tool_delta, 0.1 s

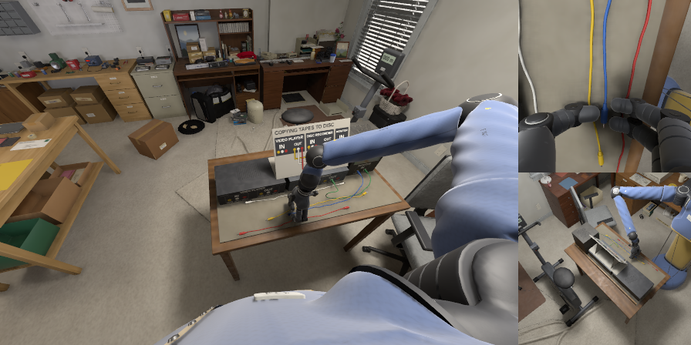R 171 793 428, -11 99 -4, 25 -1 -97, 14, tips 0 -19 157, 15 18 159, -15 18 158. Base. Camera 815, 0 75 66, 100 0 0

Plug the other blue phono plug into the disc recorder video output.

R501501509500500500499t500500501i500500501m500500501 B500500500
